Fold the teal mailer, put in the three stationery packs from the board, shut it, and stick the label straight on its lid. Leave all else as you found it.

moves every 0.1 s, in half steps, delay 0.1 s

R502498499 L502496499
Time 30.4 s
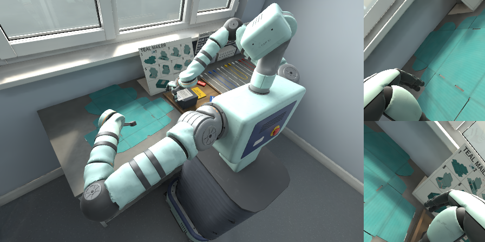C548 R512663446500600500443500582081t513490603i518589604m503590605e571569459 L448668378500600500557500418081t513510603i518411604m503410605e473612287

R502504499 L502504499e495498504
R502520499e491516499 L502520499e490498508
R503536501e485526499 L502534499e488506509
R503538501e486530501 L503536501e490514508
R502528499e490524502 L503528501e494518507
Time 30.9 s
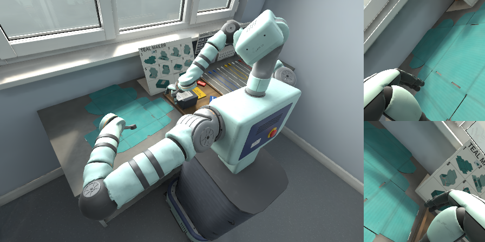C548 R512669446500600500443500582081t513490603i518589604m503590605e570573459 L448674378500600500557500418081t513510603i518411604m503410605e472612288

Re492508497
hold
R505494496
L504496499
hold
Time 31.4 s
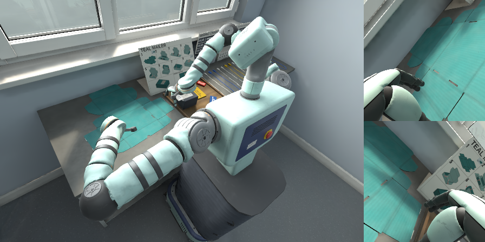C548 R512671446500600500443500582081t513490603i518589604m503590605e568575459 L448677378500600500557500418081t513510603i518411604m503410605e472614288

hold
R503498501 B499503500
B495511502
B490521504
B486531505
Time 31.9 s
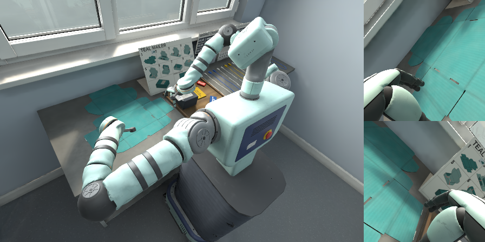C548 R511672445500600499443501582081t513490603i518589604m503590605e567575457 L447677377500600499557500418081t513510603i518411604m503410605e471614286

B482541506
B478548507
B476553508
B475556509
B474558510
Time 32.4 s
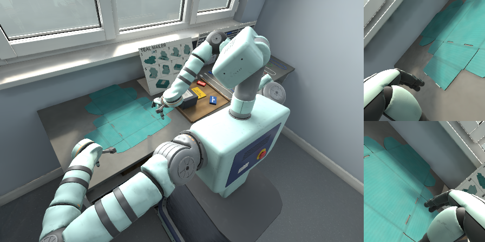C548 R493671417500600500440500580081t513490603i518589604m503590605e551575434 L431677347500600500560500420081t513510603i518411604m503410605e460614261

B473558510
B474556509
B477551508
B480545507
B484537506
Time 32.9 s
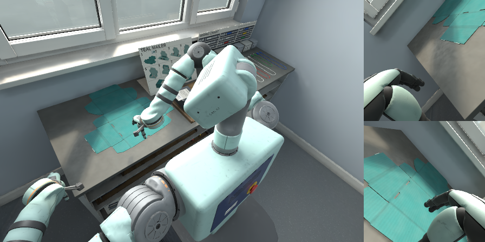C548 R475671384500600500438500578081t513490603i518589604m503590605e532575404 L415677313500600500562500422081t513510603i518411604m503410605e446614227

B488527505
B492516503
B497507501
hold
hold
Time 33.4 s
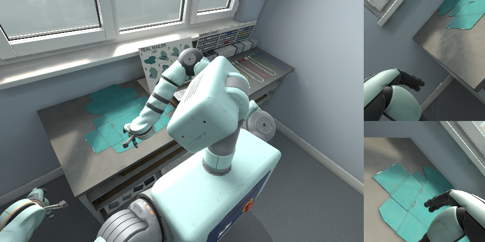C548 R469671373500600500437500577081t513490603i518589604m503590605e524576391 L410677301500600500563500423081t513510603i518411604m503410605e440614213

hold
hold
hold
hold
hold
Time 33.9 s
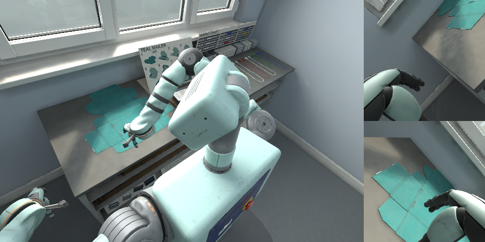C548 R468671373500600500437500577081t513490603i518589604m503590605e524575391 L410677301500600500563500423081t513510603i518411604m503410605e441614213

hold
E492499
E469496
E436493
E404489
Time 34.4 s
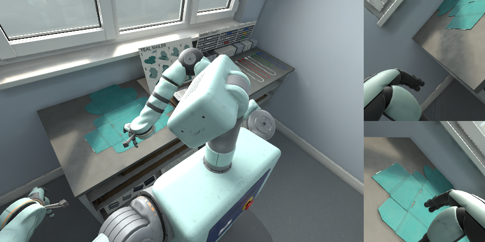C548 R469671374500600500437500577081t513490603i518589604m503590605e524575391 L410677302500600500563500423081t513510603i518411604m503410605e440614213

E383487
E378486
E389488
E416491
E451495
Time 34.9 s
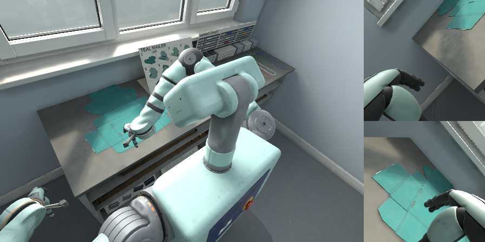C548 R469671374500600500437500577081t513490603i518589604m503590605e524575391 L410677302500600500563500423081t513510603i518411604m503410605e440614213

hold
hold
hold
hold
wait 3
R504500493495504502500
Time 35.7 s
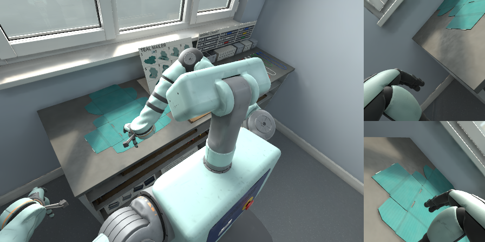C548 R469671374500600500437500577081t513490603i518589604m503590605e524575391 L410677302500600500563500423081t513510603i518411604m503410605e440614213

R503504481483510502500
R503510465470520502500e504524518
R501512451453530503500e508532524
R498508436438540501500e514548537
R492500426425552501500e520562544
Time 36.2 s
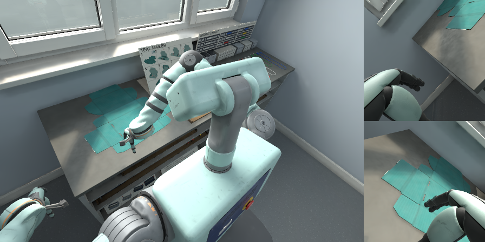C548 R468674366497597478449518584081t513490603i518589604m503590605e525580395 L410677302500600500563500423081t513510603i518411604m503410605e440614213

R484486424411564501500e528572549
R474466430400576497500e538582552
R463442446388588493500e550592551
R452420479378596488500e562600550
R442404528367604482500e575608546
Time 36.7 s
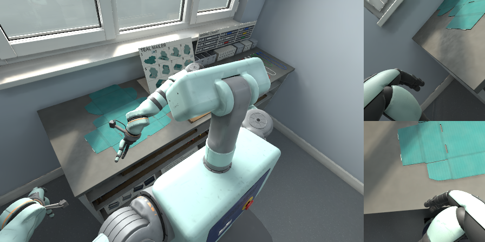C548 R461666345462550422501585553081t513490603i518589604m503590605e533600407 L410677302500600500563500423081t513510603i518411604m503410605e440614213

R441398586356610478500e590614539
R452402656346614475500e605614528
R479422720340614474500e616610516
R513452762338610481500e618598503
R543476774345604489500e606578492
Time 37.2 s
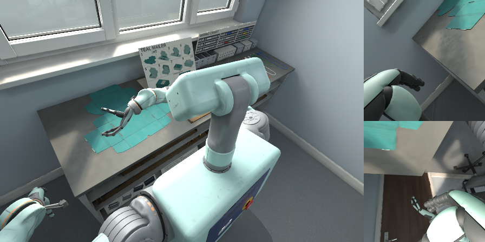C548 R445640378402488485505557418081t513490603i518589604m503590605e558628417 L410677302500600500563500423081t513510603i518411604m503410605e441614213

R560494755357596497500e583554489
R562506718374586504500e552532491
R552518676389578505500e525516495
R542528640400570501500e504504497
R535538605408564494500e490496502
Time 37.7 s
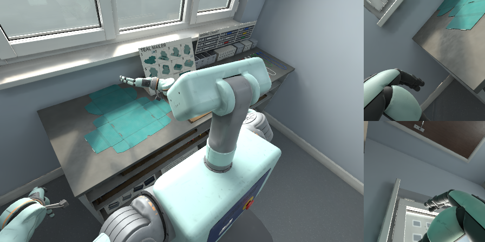C548 R458640444427531560434448446081t513490603i518589604m503590605e578638416 L410677302500600500563500423081t513510603i518411604m503410605e441614213

R532548573413556488500e483490502
R533556545417550486500e480488503
R534556522422544481500e481486506
R537554503428536478500e481486506
R540548492433532476500
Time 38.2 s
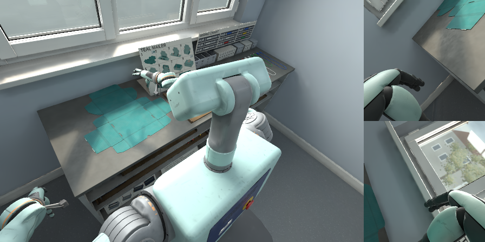C548 R468657462462583541421448533081t513490603i518589604m503590605e575635417 L410677302500600500563500423081t513510603i518411604m503410605e441614213

R547540484442528474500
R559536486452522470500
R566526490463516467500
R570518496474512468500e506488505
R564512502481508472500e507492504
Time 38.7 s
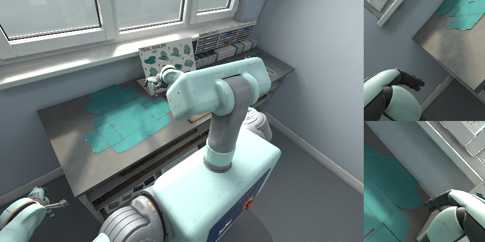C548 R483669458493600499426495567081t513490603i518589604m503590605e575631419 L410677302500600500563500423081t513510603i518411604m503410605e441614213

R555506502487504477500e505492503
R544502503491504482500e505492503
R529500501495502488500e502496501
R513498500
hold
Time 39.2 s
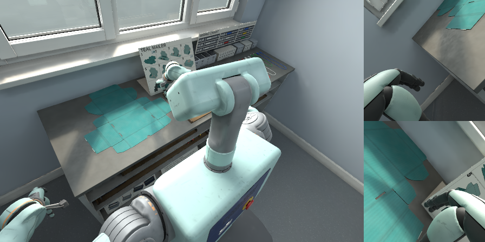C548 R497672458511599487431517570081t513490603i518589604m503590605e577629420 L410677302500600500563500423081t513510603i518411604m503410605e441614213

hold
hold
hold
R503496499
R505494498
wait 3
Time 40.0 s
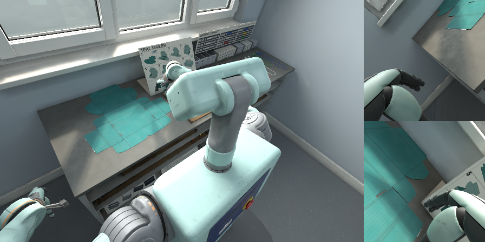C548 R498671458512599488431517570081t513490603i518589604m503590605e578629420 L410677302500600500563500423081t513510603i518411604m503410605e441614213

L507494547499498497500
L511492594496496495500e427514583
L510488609495496497500e432550600
L511486612495498497500e446574603
L514486611496498495500
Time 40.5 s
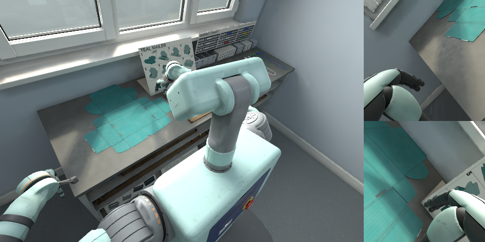C548 R498671458512598488431517570081t513490603i518589604m503590605e578629420 L411676318502600497565496424081t513510603i518411604m503410605e429619227

L514486611497498496500
L514486611497498496500
L516486612497496496500
L514488611497496496500
L514488611497498496500
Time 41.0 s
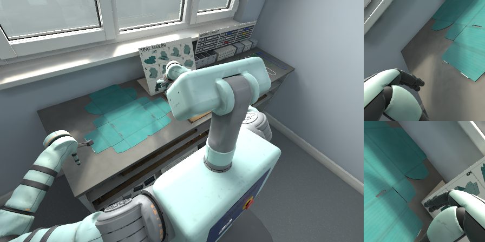C548 R498671458512599488431517570081t513490603i518589604m503590605e578629420 L415674352508599492567489427081t513510603i518411604m503410605e420635260

L514486611497498496500
L512486610497496496500
R501496498 L512488610497496496500
L512490601499496497500
L507492560500498500500
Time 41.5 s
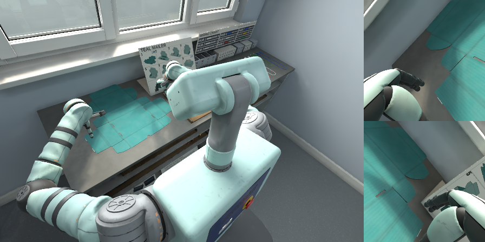C548 R498671458512599488431517570081t513490603i518589604m503590605e578629420 L418672380512599488568483429081t513510603i518411604m503410605e423636294

L502494517
hold
hold
hold
hold
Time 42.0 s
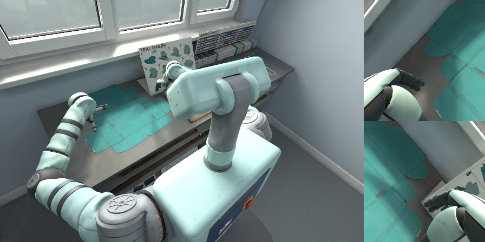C548 R498671458512599488431517570081t513490603i518589604m503590605e578629420 L419671388512598487569483430081t513510603i518411604m503410605e426635302

hold
L499494497
hold
hold
hold
R486528513 L493532505
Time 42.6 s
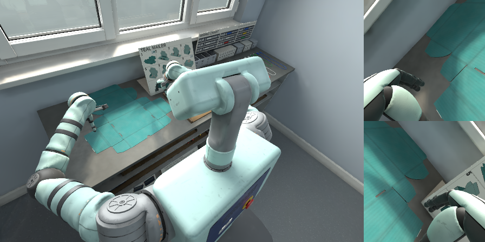C548 R498671458512599487431517570081t513490603i518589604m503590605e578629420 L418671388512599488569483430081t513510603i518411604m503410605e426635302

R469562529 L485568515
R462574534501500498500 L483578516
R465570531 L485572512
R481554515 L494552503
R496536500 L502534496
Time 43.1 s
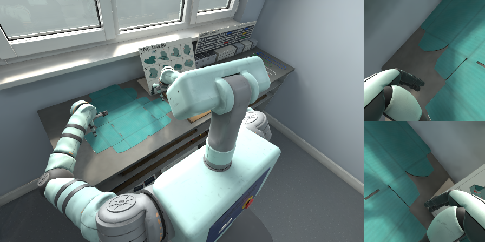C548 R491686466513598487431519570081t513490603i518589604m503590605e564633416 L415687391512598487569482430081t513510603i518411604m503410605e430640305

R505528496 L505526494
R505526494 L505524494
R503516481 L510514489
R504504471 L514502482
R511498458500502500500 L516496470
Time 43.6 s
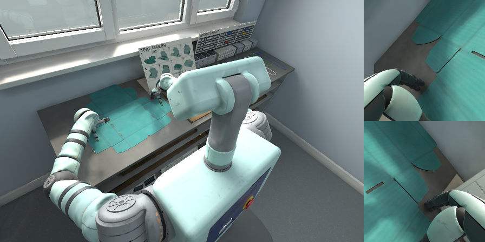C548 R490695465513598488431517570081t513490603i518589604m503590605e563637414 L416695390512599487569483429081t513510603i518411604m503410605e432644304

R519498451 L519496460500502500500
R523498447498502499500 L516496457
R525498448498502499500 L516498457501502498500
R524498450498502499500m500498500 L516498457
R523498449498502499500 L516498457498502499500
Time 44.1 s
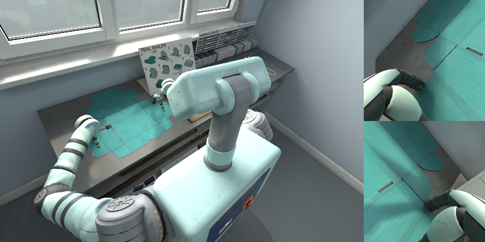C548 R495695453512599488432517572081t513490603i518589604m503591605e575641415 L420695380512599488568483429081t513510603i518411604m503410605e429647293

R523498449498502499500m500498501 L516498457498504499500
R522498450498502499500 L516498457
R522498450498502499500e525500500 L516498457498502499500
R522498450498504499500 L515498458498502499500m500501500
R523498449 L515498458500504500500
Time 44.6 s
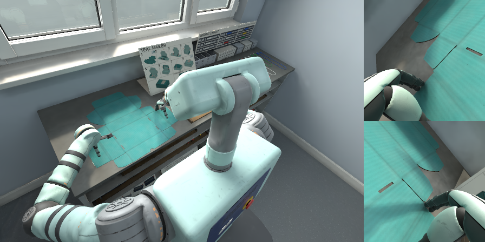C548 R501695439512599488434517573081t513490603i518589604m503590605e585642414 L425695369511599488566483427081t513510603i518411604m503409605e427648282

R523498449498502499500m501499500 L516498457m500502501
R522498450498502499500 L516498457498502499500
R523498451498502499500 L518498457498502499500
R523498451498502499500m500499500 L516498456498502499500
R522498450 L515498458
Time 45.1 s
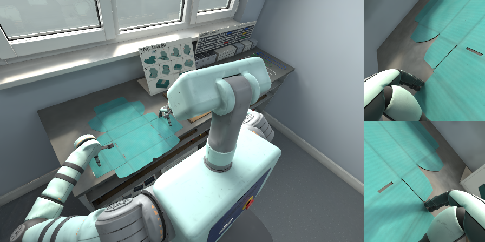C548 R507695426511599487436517575081t513490603i518589604m504590605e592644413 L429695357511599487564483425081t513510603i518411604m503410605e426648271

R522498450500502500500 L517498459499502497500
R520498454 L516500461501504498500
R512498473498502499500 L510500473
R503498490 L503500490498500499500m500502500
hold
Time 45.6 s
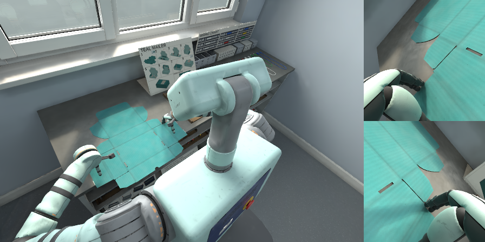C548 R512695414511599487437517576081t513490603i518589604m504589605e597645411 L433695347511599488563484424081t513510603i518411604m503410606e426647261

hold
R495474506 L494474508
R487452516 L487452516m500501500
R480446526m500501500 L481446524m500499500
R479452527 L477452526
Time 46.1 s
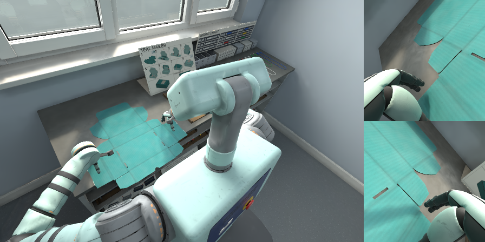C548 R510690416511598487438518576081t513490603i518589604m504589605e595643413 L431690349511599487563483424081t513510603i518411604m503412605e424644263

R486470518 L486470518
L497488505
hold
hold
hold
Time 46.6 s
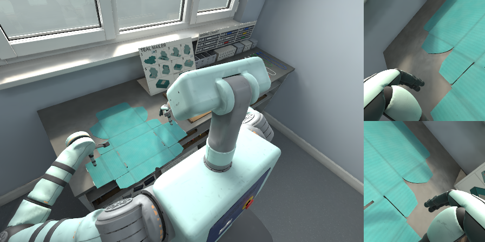C548 R507684420512598486438518576081t513490603i518589604m504590605e592640415 L428683353511598487563483424081t513510603i518411604m503411605e422641267

hold
B496500500
R501496498 B483500501
B470499502
B464498503
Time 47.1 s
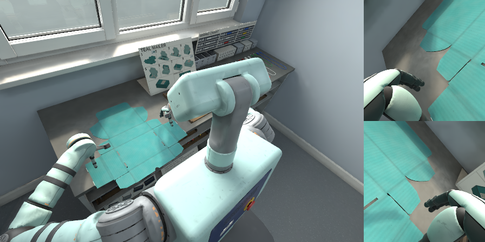C548 R509685417512598486438519576081t513490603i518589604m504590605e594640412 L430685350512598486563482424081t513510603i518411604m503411605e424641265

B468499502
B482500501
L493506510
hold
hold
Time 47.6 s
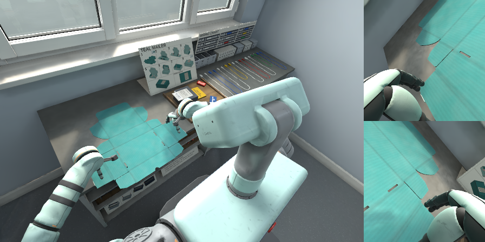C548 R517684407511598487437518576081t513490603i518589604m504590605e601640403 L438683340511598487563483425081t513510603i518411604m503411605e433641255

hold
hold
hold
hold
hold
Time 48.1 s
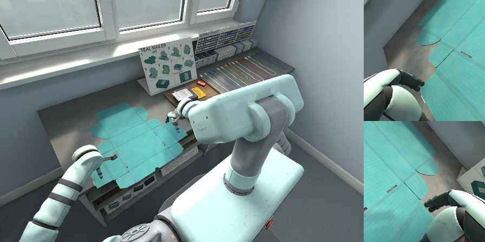C548 R517684407511598487437517576081t513490603i518589604m504590605e601640403 L438683340511599487563483424081t513510603i518411604m503411605e433641255

hold
R499468502 L499468502
R496442503502498501500 L494442508502498496500
R495460488512482507500 L485458519508488481500
R497492471523466512500 L477488526512478465500
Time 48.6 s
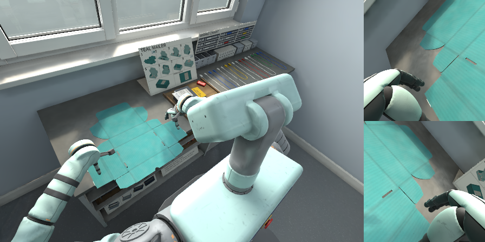C548 R515677408511599489435516574081t513490603i518589604m504590605e600637405 L436677342515598488564482425081t513510603i518411604m503411605e431638256

R498504465529460513500 L475500530515474458500
R497506462529460513500 L477500531516472457500
R498506461528460515500 L477500531516472457500
R499506463528458515500 L478502529516472457500
R501508464528458515500 L478504529516472457500
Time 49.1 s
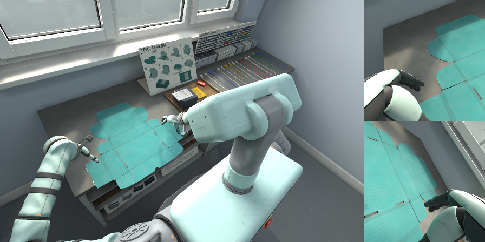C548 R514679399496598517411489545081t513490603i518589604m504590605e608641401 L430677351553584510570463439081t513510603i518411604m503411605e432640258

R501508464526460514500 L478504529516472457500
R499508463528460515500 L478504529516472457500
R497510462527458512500 L479504530516472457500
R490512451526456507500 L479504530516470457500
R480514439523456499500 L479504530515470458500
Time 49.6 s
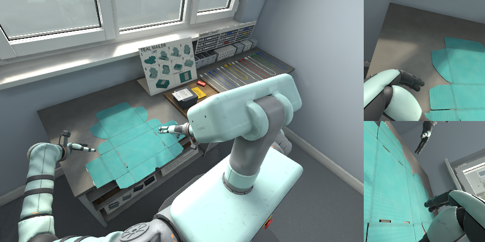C548 R513681390473589537404471501081t513490603i518589604m504590605e616644397 L425677361576552539564442450081t513510603i518411604m503411605e435646262

R469518427519456490500 L480504528515472458500
R462520418518456483500e425500521 L482506529516472457500
R459520417518456480500 L482506529516472457500
R459520415518456480500 L484506530515472458500
R461520416517456482500 L488512535515470458500
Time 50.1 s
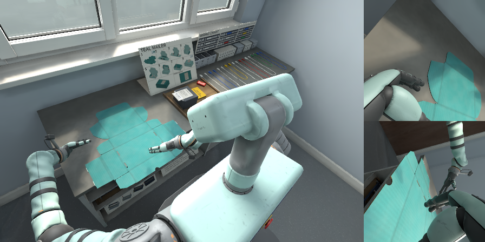C548 R503687369467585541411487457081t513490603i518589604m504590605e602645400 L419678370576511564549425455081t513510603i518411604m503411605e440652269

R466518423516458483500 L496520537515472460500
R482520454508474489500 L509526530509484475500
R495522484 L516528520504494493500
R501522498 L515518510
R504524502
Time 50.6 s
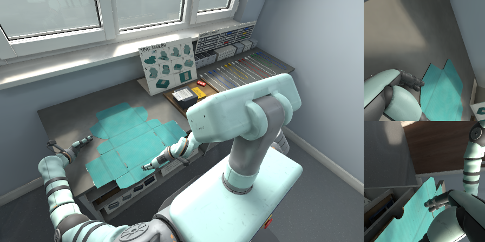C548 R496694356466585541423500436081t513490603i518589604m504590605e584646400 L419685379565488575537419455081t513510603i518411604m503411605e447658278

R503524499 L504496497500500500500
R501524498
R501514498
hold
hold
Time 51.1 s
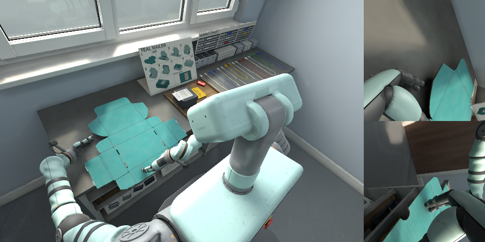C548 R497700356466585540423500436081t513490603i517589604m504590605e586650398 L419685379565488575537419455081t513510603i518411604m503411605e447658278

Ri501500500 L503496499
hold
hold
L503496499
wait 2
L527496517
L551496536
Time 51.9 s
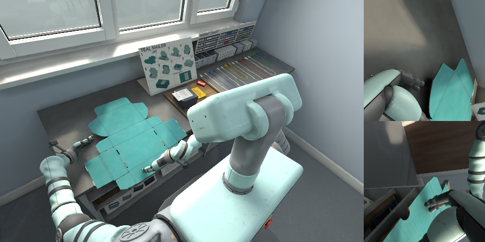C548 R497700356466585540423500436081t513490603i517589604m504590605e586650398 L420685379565488575537419455081t513510603i518411604m503411605e448658278

Ri501500500 L556496544
R502496501 L552496539
R500484500 L532494524
R497472501502500501500
R486466509507500504500
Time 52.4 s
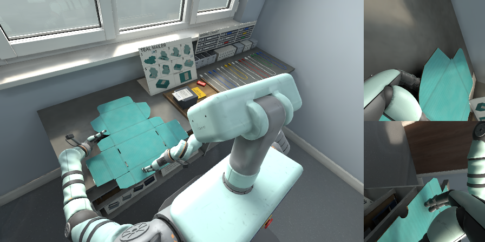C548 R497698356466585540423500436081t513490603i518589604m504590605e585649398 L432685389565488575537419455081t513510603i518411604m503411605e451660282

R471464516511500508500e476484510
R452476526519500515500e470494500
R435488533525500520500i499500500e470510488
R428494536528500524500e469518481
R432502534528500524500e470522479
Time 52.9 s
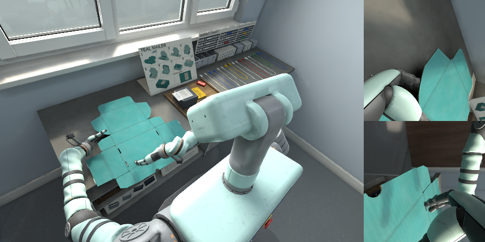C548 R485692362458575551423500436081t513490603i518589604m504590605e579648398 L432685389565488575537419455081t513510603i518411604m503411605e451660282

R459512521518500517500
R487522507
R500528500
R503528499
R504518500i501500500
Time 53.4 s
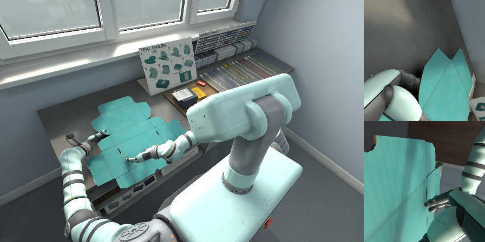C548 R475696367450562560423500436081t513490603i516589604m504590605e576653394 L432685389565488575537419455081t513510603i518410604m503411605e451661281

hold
Ri504499501 Li500502501
Rt503499500i505499501
Rt504500500i506499501 L504494500501502503500
Ri506498501 L518476501514512512500i501503501
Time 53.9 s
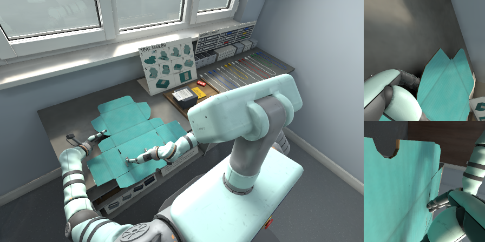C548 R476698367449561560423499436081t510490603i513590603m503590605e577654393 L432685388565488575537419455081t513510603i517410604m503411605e451661282

Rt505500500i507498501 L532458499529524522500
Ri508498501 L536454488536528531500
Rt506501501 L534456475538528534500
Rt507501501i509498501 L531462464537528536500
Rt508501501i510498501 L530472457537530538500i500505502
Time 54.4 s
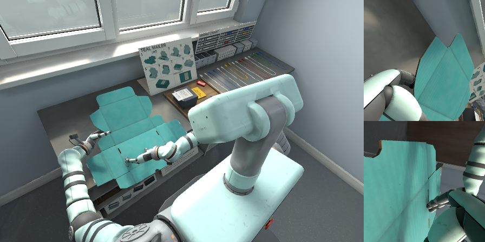C548 R476697367449561560423498436081t510489602i513590603m503590605e577654393 L438677386579488561542438433081t513510603i518409604m503411605e454663280

R500514504i511498501 L533480452536530539500
Rt509501501 L535486448535530541500i499507502
Rt509502501i511497501 L536494445529526543500
Ri512497501 L540500442522522544500i499505502
L545504442510514541500e515520447
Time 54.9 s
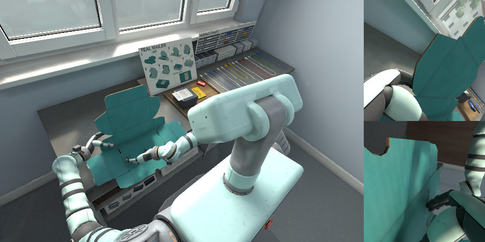C548 R476697367449561560423498436081t512489603i515590603m503590605e577654393 L448673371594509534535484408081t513510603i518411604m503410605e456667273

Ri512494502 L546508443501506537500e519520440
Ri511492503 L545516445498500533500i501503501e523520435
Ri511490503 L544526448498496529500e531520437
Ri510489503 L542538455499492527500i501501500m500503501e545524442
L534538466501492523500i500498499m500504501e547522455
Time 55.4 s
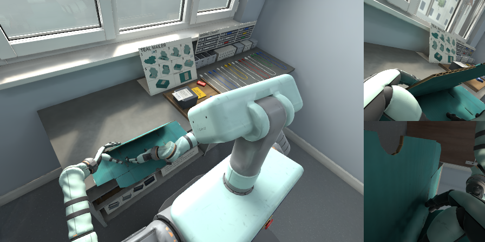C548 R475697367449561560423498436081t514489603i517589604m504590605e577654393 L460678356586540531535499406081t513510603i518415605m504408605e463673255

R504510500503500495500t504502501i510489503 L506504494499500502500i500496499m499505501
Ri509488503 L477470526497510480500m498509502
Ri509487503 L460460545497512471500m498509502
R504512502t503503501 L455464551501508469500m499506501
Rt502503501 L455474555501500464500m499504500
